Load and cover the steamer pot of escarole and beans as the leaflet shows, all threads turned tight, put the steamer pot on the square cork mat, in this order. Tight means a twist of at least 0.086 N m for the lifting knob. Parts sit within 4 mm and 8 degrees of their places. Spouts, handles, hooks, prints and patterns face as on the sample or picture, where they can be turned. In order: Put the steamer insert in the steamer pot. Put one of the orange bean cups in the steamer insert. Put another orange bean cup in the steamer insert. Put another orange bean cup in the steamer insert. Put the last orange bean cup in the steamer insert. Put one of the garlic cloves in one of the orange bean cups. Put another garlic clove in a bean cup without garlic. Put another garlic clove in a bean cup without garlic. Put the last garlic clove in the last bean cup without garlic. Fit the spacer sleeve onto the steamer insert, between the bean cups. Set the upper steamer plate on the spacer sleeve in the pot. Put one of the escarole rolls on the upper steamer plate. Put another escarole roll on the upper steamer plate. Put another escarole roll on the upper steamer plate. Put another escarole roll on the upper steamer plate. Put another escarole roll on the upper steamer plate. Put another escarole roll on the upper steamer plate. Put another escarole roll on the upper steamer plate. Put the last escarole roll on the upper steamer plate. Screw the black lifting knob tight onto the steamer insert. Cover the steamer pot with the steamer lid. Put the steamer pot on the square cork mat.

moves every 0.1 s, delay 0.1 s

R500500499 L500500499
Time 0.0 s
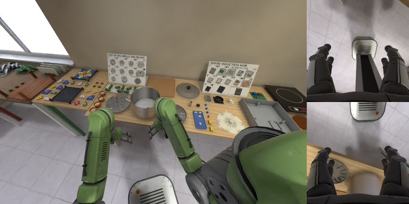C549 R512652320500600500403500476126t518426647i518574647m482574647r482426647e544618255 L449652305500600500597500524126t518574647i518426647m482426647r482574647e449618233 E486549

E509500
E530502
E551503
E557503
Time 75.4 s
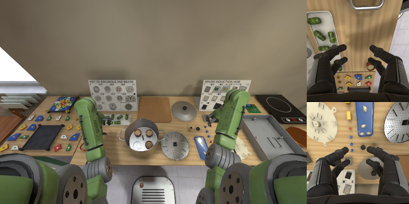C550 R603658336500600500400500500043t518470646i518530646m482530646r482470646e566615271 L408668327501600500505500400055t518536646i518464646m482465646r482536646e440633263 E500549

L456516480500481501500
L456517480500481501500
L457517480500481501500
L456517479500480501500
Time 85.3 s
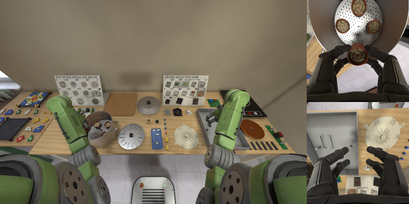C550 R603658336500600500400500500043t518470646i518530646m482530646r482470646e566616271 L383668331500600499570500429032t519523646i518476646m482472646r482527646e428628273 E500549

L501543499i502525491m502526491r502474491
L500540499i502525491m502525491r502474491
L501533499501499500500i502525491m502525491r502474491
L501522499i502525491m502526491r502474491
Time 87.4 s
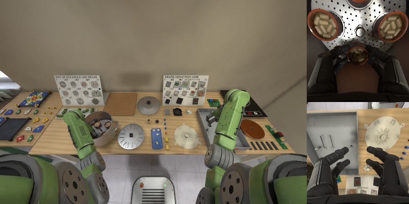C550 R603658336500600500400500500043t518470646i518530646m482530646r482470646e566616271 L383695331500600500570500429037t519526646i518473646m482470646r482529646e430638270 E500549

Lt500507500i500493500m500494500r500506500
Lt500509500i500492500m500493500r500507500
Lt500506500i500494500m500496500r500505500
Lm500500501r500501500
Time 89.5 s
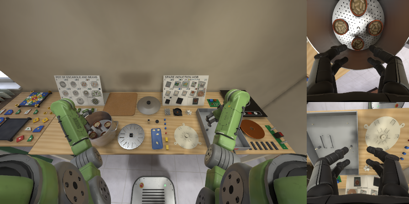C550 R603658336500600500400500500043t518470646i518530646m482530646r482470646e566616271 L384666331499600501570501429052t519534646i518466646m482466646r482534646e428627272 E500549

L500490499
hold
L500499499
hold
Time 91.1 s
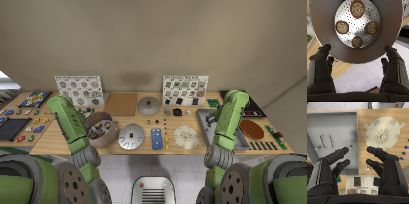C550 R603659336500600500400500500043t518470646i518530646m482530646r482470646e566617271 L387663332500600500569500428124t519569647i518429647m482429647r482570647e430625272 E500549

L538501500500507500500t500491499i500511499m500511499r500490499
L546501501500508500500t500494499i500510499m500510499r500490499
L550501502500509500500t500495500i500511500m500511500r500489500
L552501502500509500500t500495500i500512500m500512500r500488500
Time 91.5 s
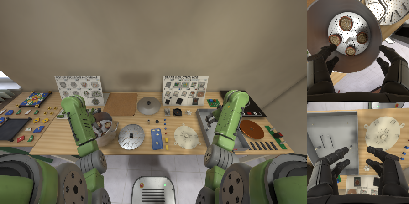C550 R603659336500600500400500500043t518470646i518530646m482530646r482470646e566617271 L405664332499600500560501420099t519558647i518443646m482443646r482557647e438627267 E500549

L552502502500509499500t500495500i500513500m500512500r500488500
L551502501500510499500t500493500i500512496m500512497r500488497
L551502501500510499500t500493500i500512491m500512492r500488492
L551502502500509499500t500492500i500513485m500513486r500487486
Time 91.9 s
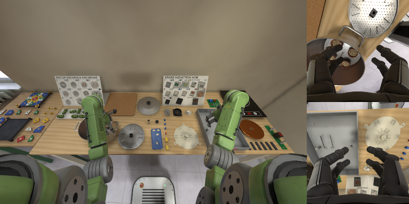C550 R603659336500600500400500500043t518470646i518530646m482530646r482470646e566617271 L428665333499600500548501412075t519550647i518459643m482459644r482542644e445629263 E500549

L552503501499509499500t500492497i500512487m500512486r500488486
L551504500500509499500t500491493i500511492m500510491r500490491
L550507499500509499500t500491490i500510497m500510496r500490496
L550509497500509499500t500488487i500511499m500510499r500490499
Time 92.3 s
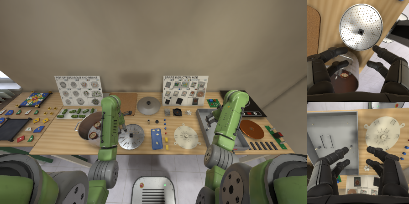C550 R603660336500600500400500500043t518470646i518530646m482530646r482470646e566617271 L451667334499600500535500406050t519539641i518473631m482472631r482528631e450631262 E500549

L550511495500510499500t500488490i500505500m500505500r500495500
L549514494500509499500t500490494i500505500m500505500r500495500
L548515493500509499500t500493498m500503500r500497500
L548516492500509499500t500495499m500503500r500497500
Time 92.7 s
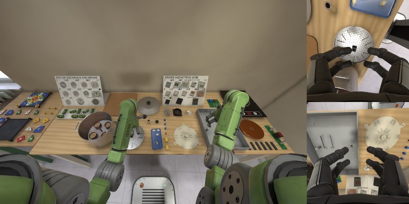C550 R603660336500600500400500500043t518470646i518530646m482530646r482470646e566617271 L475674331499600500520500402029t519526631i518480630m482480630r482520631e455636261 E500549

L547516493500509499500t500494500
L543514493500508498500t500497499i500502499m500502499r500498499
L538512494500507498500t500495498i500507497m500507497r500493497
L528509495500505499500t500497500i500500501m500500501r500499500
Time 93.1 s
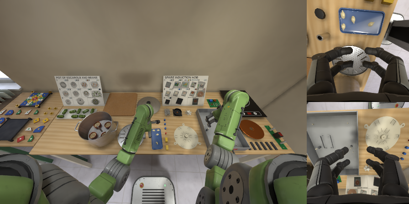C550 R603660336500600500400500500043t518470646i518530646m482530646r482470646e565617271 L493680329499600500508500400020t519520629i518484629m482484629r482516629e460640263 E500549

L516505497500503499500t500497499i500504498m500505498r500495498
L506502498t500500502i500496502m500497502r500503502
Lt500500501
L499499499501500500500
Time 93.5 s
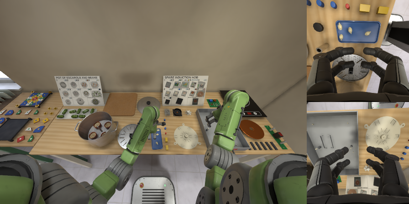C550 R603660336500600500400500500043t518470646i518530646m482530646r482470646e565617271 L496681328500600499507499400020t519519631i518483630m482483630r482517630e461641264 E500549

hold
Lm500499500r500501500
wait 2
L498500499
hold
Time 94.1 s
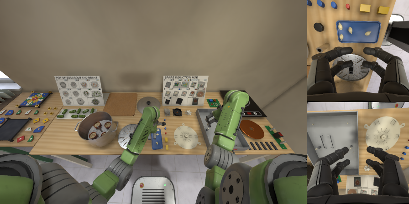C550 R603660336500600500400500500043t518470646i518530646m482530646r482470646e565617271 L496681328500600500507500400022t519519631i518481631m482481631r482519631e461641263 E500549

hold
hold
L499499499500508500500
L500500498500516500500
L501502497500527500500
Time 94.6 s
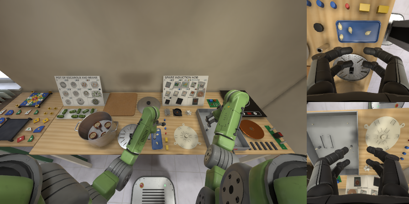C550 R603660336500600500400500500043t518470646i518530646m482530646r482470646e565617271 L496681328500600500495500400022t519519631i518481631m482481631r482519631e461641263 E500549

L501503497500537500500
L501503498500542500500
L502504498501543500500
L502504497501543501500
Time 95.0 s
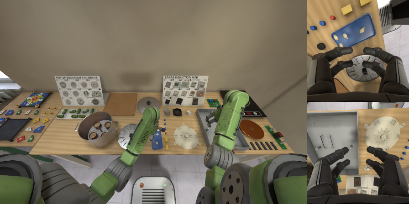C550 R603660336500600500400500500043t518470646i518530646m482530646r482470646e565617271 L497683328499600500446500416022t519519631i518481631m482481631r482519631e461640262 E500549

L502503497500543501500
L502503497500543501500
L502504497500543501500
L501504497500543501500
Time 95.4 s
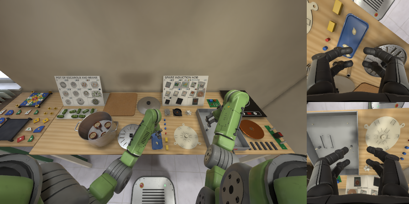C550 R603660336500600500400500500043t518470646i518530646m482530646r482470646e565617271 L499685327498600501406499466022t519519631i518481631m482481631r482519631e461639261 E500549

L501503497500543501500
L501504497500543501500
L502503497500543501500
L502504497500543501500
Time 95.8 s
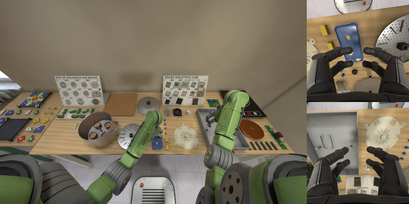C550 R603660336500600500400500500043t518470646i518530646m482530646r482470646e565617271 L500686326498600502405497530022t519519631i518481631m482481631r482519631e461638260 E500549

L502504497500543501500
L502504497500543502500
L502503497500543502500e500493498
L501504497499543502500
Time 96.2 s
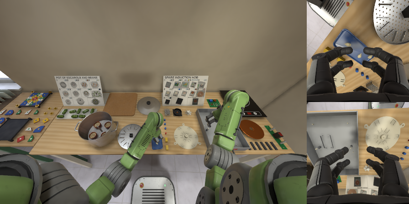C550 R603660336500600500400500500043t518470646i518530646m482530646r482470646e565617271 L501688325497600504443495582022t519519631i518481631m482481631r482519631e461636259 E500549

L502503497499543502500
L502503497500543502500
R499498499 L502504497500543501500
L502504497499543502500
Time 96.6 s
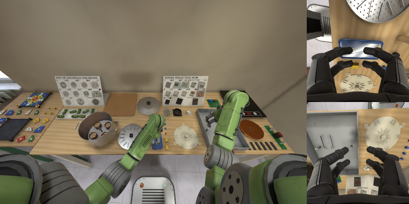C550 R603660336500600500400500500043t518470646i518530646m482530646r482470646e565618271 L502691324497600504513496599022t519519631i518481631m482481631r482519631e460635258 E500549

L501503497499543502500
L501503497499542502500
L501504497499540502500
L501502498500532502500
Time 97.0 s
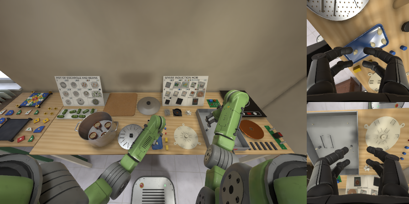C550 R603660336500600500400500500043t518470646i518530646m482530646r482470646e565617272 L503693323496600505569499572022t519519631i518481631m482481631r482519631e461634258 E500549

L501501498500521501500
L500500499500510500500
L499500499500503500500
hold
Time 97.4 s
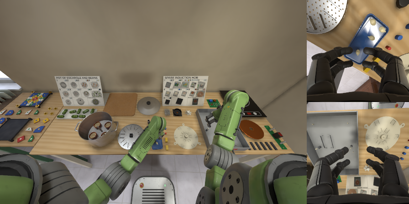C550 R603660336500600500400500500043t518470646i518530646m482530646r482470646e565617272 L504693323496600505582500557022t519519631i518481631m482481631r482519631e461633257 E500549

hold
L499505499
L500511499
L500519500
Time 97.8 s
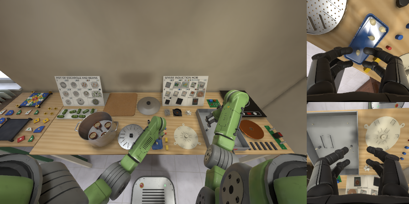C550 R603660336500600500400500500043t518470646i518530646m482530646r482470646e565617272 L504695323496600505582500557022t519519631i518481631m482481631r482519631e461634257 E500549

L499523500
L499522499
L499518500501500499500
L499514499
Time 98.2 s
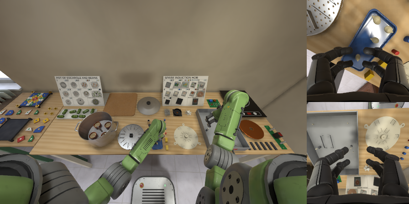C550 R603660336500600500400500500043t518470646i518530646m482530646r482470646e565617271 L504705324496600505582500557022t519519631i518481631m482481631r482519631e461637258 E500549

L499511498
L499505499
hold
hold
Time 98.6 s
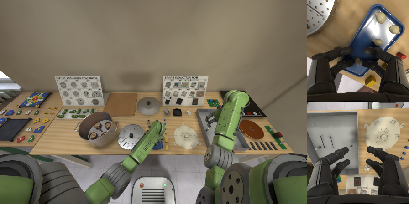C550 R603660336500600500400500500043t518470646i518530646m482530646r482470646e565618272 L504708324496600506582500557022t519519631i518481631m482481631r482519631e461637258 E500549

Lt500497500i500503500m500503500r500497500
Lt500495500i500505500m500505500r500495500
Lt500495500i500505500m500505500
Lt500496500i500505500m500505500r500495500
Lt500497500i500505500m500505500r500495500
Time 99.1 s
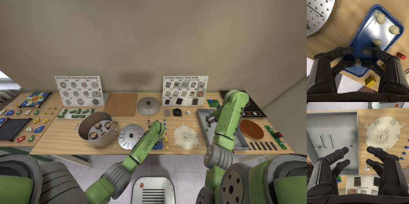C550 R603660336500600500400500500043t518470646i518530646m482530646r482470646e565617271 L504708324497600506582500557013t519514631i518485631m482485631r482515631e461637258 E500549

Lt500497500i500505500m500505500r500495500
Lt500497500i500505500m500501500r500499500
Lt500496500i500505500m500500499r500500499
Lt500496500i500505500r500500499
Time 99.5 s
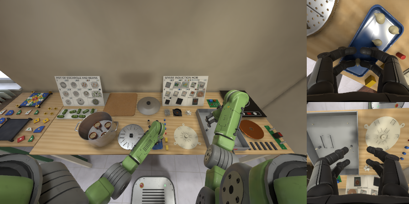C550 R603660336500600500400500500043t518470646i518530646m482530646r482470646e565618272 L504708324497600506582499557003t519510631i518491631m482488631r482513631e461637258 E500549

Lt500496500i500505500
Lt500496500
Lt500500499i500502498m500502499r500498499
Lt500500498i500503497m500503498r500497498
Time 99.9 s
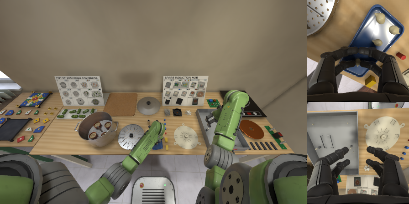C550 R603660336500600500400500500043t518470646i518530646m482530646r482470646e565617271 L504708324497600506582500557000t519507631i518494632m482487631r482513631e461637258 E500549

L499495499t500499498i500504497m500504499r500496498
L499490499
L499482499i500503499
L500476499
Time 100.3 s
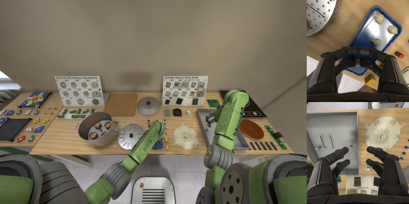C550 R603660336500600500400500500043t518470646i518530646m482530646r482470646e565617271 L504705323497600506582500557000t519508630i518495630m482488631r482513631e460637257 E500549

L499478499
L499484499
L499492499
hold
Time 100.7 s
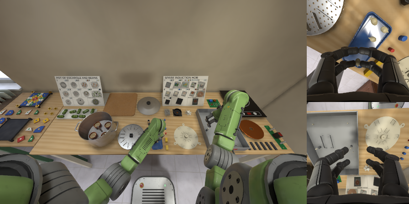C550 R603660336500600500400500500043t518470646i518530646m482530646r482470646e565618272 L504697324497600506582499557000t519508630i518495631m482488631r482513631e460635257 E500549

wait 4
L499500499
hold
hold
hold
L499494499
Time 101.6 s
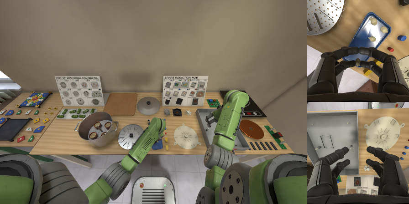C550 R603660336500600500400500500043t518470646i518530646m482530646r482470646e565617272 L504697324497600506582500557000t519508630i518495631m482488631r482513631e461635257 E500549

L498486499500499500500
L492475501500497500500
L484468503500495500500
L472469506500490500500
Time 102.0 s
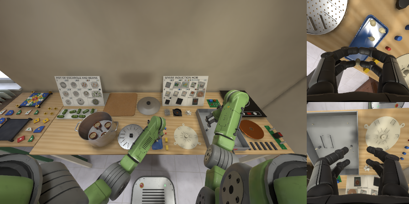C550 R603660336500600500400500500043t518470646i518530646m482530646r482470646e565617271 L500687324497600506580499560000t519508630i518495631m482488631r482513631e459632257 E500549

L461473509499486500500
L455478511499484500500
L453481511500484500500e492489500
L452482511500483501500
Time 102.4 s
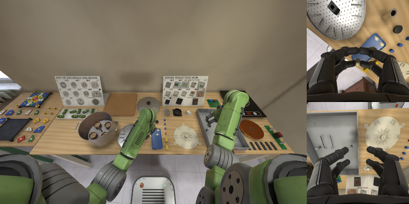C550 R603660336500600500400500500043t518470646i518530646m482530646r482470646e566617272 L485678329497600505566499575000t519508630i518495631m482488631r482513631e456628256 E500549

L452482511499483501500t500499499
L452482512499483501500
L452482512500483500500
L452484512500483501500
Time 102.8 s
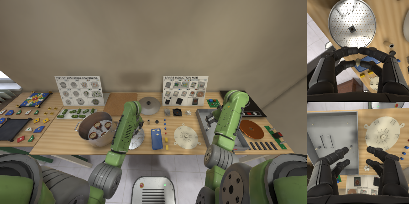C550 R603660336500600500400500500043t518470646i518530646m482530646r482470646e566618272 L465671334496600503545500589000t519508630i518495631m482488631r482513631e453624258 E500549

L451487512500483501500
L451490512500482501500
L450493512500482501500
L450496512500482501500
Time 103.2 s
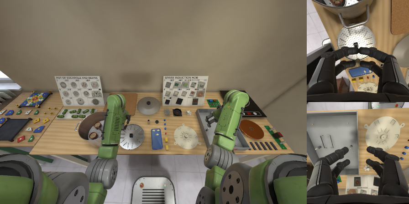C550 R603660336500600500400500500043t518470646i518530646m482530646r482470646e566617271 L444665339495600501520500598000t519508630i518495630m482488631r482513631e449621265 E500549

L450498512500483501500
L450499512500483501500
L450499512500482501500
L451500512500482502500
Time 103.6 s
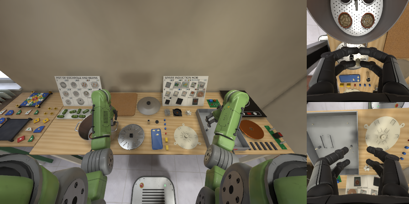C550 R603660336500600500400500500043t518470646i518530646m482530646r482470646e566617271 L422665345495600499494501600000t519508630i518495630m482488631r482513631e442620274 E500549

L452501512501483502500
L460507510501486501500
L470516506501490501500
L483528503501494501500
